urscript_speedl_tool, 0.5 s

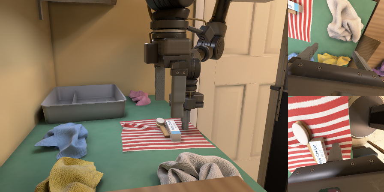R 148 284 708, 1 100 0, 98 -1 19, 0. L 46 110 402, 0 100 0, 17 0 -99, 110. Base. Camera 301, 0 24 97, 100 0 0

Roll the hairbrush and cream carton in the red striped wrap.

speedl(in_tool([0.000, -0.009, 0.007, 0.00, 0.00, 0.00]), a=5) # right
rq_move(253) # right
speedl(in_tool([0.000, 0.000, 0.000, 0.00, 0.00, 0.00]), a=5) # left
rq_move(0) # left
set_base([0.000, 0.000, 0.000])
